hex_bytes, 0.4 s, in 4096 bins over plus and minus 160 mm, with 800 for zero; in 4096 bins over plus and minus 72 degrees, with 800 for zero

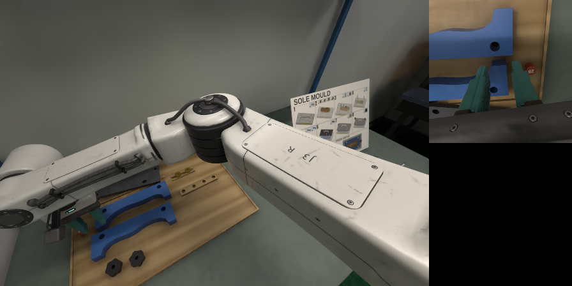R -330 470 199, 1 100 0, -82 0 -57, 33. Base. Head -35 42. Camera 539, 0 67 74, 100 0 0

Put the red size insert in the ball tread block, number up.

6F8A0C80D800800800A6E800800800800800
